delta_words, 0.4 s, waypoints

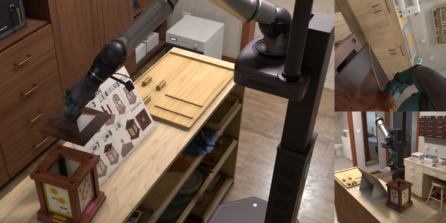R -303 929 1237, -49 84 23, -42 1 -91, 30, tips 15 23 124, 24 68 126, 6 68 125, -10 43 56, -22 41 51. Base. Camera 2148, 0 60 80, 100 0 0

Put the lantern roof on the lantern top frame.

R left 34 down 54 near 85 ccw 2 close 15t504535487i498480494m500484493r500500500l500500500 B500500500
